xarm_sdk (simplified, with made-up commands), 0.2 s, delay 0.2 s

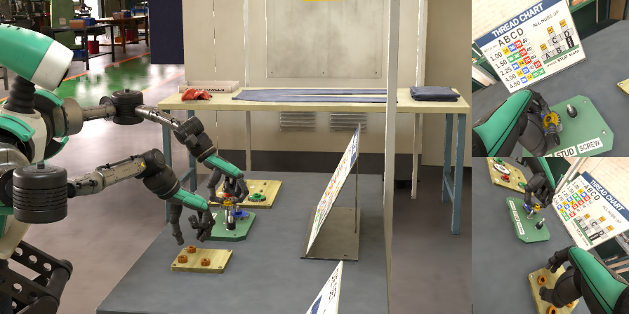R 494 -140 47, 0 0 -100, 91 42 1, 35, tips 15 22 125, 24 72 126, 7 72 126, -10 40 66, -21 39 59. L 592 55 60, -4 -19 -98, -99 14 1, 10, tips 18 -30 106, 18 -64 107, 6 -45 63, -10 -43 56, -22 -42 51. Camera 497 -1736 619, 6 97 -23, 100 -7 -2
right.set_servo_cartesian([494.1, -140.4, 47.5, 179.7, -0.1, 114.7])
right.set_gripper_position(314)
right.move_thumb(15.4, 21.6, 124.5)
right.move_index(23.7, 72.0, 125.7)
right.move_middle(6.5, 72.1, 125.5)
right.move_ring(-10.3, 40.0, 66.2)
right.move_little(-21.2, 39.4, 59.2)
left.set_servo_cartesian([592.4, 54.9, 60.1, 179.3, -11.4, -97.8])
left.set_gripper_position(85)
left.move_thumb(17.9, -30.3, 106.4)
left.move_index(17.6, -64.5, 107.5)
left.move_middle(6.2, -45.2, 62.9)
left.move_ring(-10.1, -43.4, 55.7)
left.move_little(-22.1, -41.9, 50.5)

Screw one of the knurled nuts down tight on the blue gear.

right.move_thumb(15.6, 21.7, 124.6)
right.move_index(23.6, 72.8, 125.7)
right.move_little(-21.5, 39.4, 58.6)
left.set_servo_cartesian([592.0, 55.2, 50.1, 179.4, -11.4, -97.8])
left.set_gripper_position(0)
left.move_thumb(18.3, -37.7, 102.9)
left.move_index(18.7, -57.4, 104.5)
left.move_middle(6.2, -44.5, 62.8)
left.move_ring(-10.3, -43.7, 55.6)
left.move_little(-21.4, -41.0, 51.2)
